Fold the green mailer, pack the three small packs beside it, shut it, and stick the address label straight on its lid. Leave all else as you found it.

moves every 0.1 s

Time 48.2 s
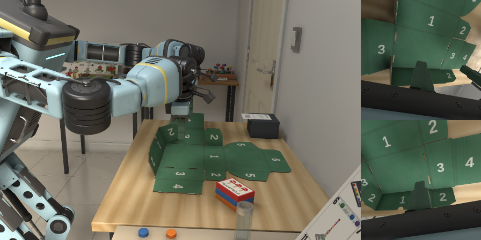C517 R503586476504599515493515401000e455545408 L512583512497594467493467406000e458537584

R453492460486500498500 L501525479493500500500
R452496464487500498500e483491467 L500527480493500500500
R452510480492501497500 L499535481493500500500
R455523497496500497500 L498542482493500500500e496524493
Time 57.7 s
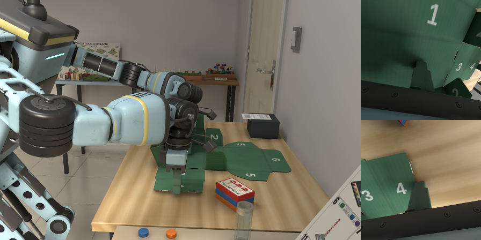C517 R503611436500600499492499400000e442550389 L511611500497588452493452412000e455556577

R501508502
R502503507
R502498507501500500500
R502493507503500500500
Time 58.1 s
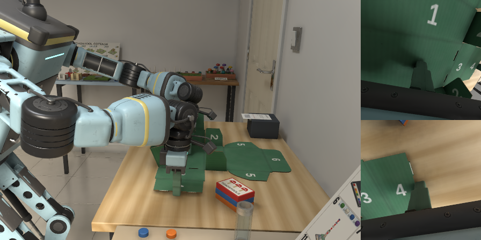C517 R503611437500600498492498400000e443550390 L511611500497588452493452412000e455556577

R502482509505500500500
R502471512506499500500
R503464516507499500500e502487498
R503464520508500499500e504486500
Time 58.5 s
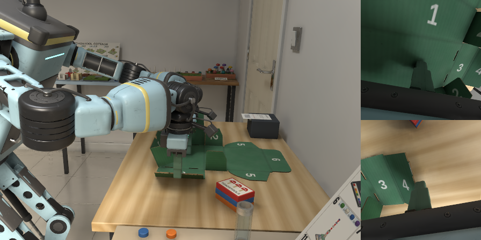C517 R503598441500600506493506400000e443547389 L511611500498588452493452412000e455556577

R504466524509500499500e504490502
R504468526509500499500e506491505
R504470530509500499500
R504475534509500499500
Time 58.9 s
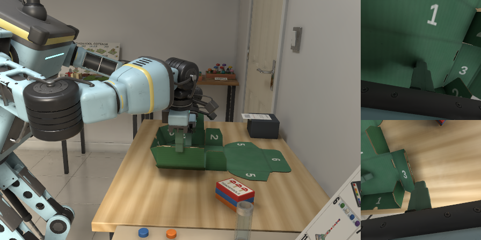C517 R504584453502598519493519402000e446542391 L511611500498588452493452412000e455556577

R505488537507500500500
R505500540505500500500
R505508544
R505508541500500500500
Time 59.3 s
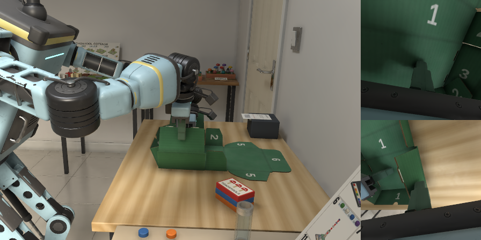C517 R506584471502597524493525403000e452544400 L511611500498588452493452412000e455556577

R503495515498500501500
R504480488496501500500e502484498
R513472479494501500500e504476500
R520474484493500501500
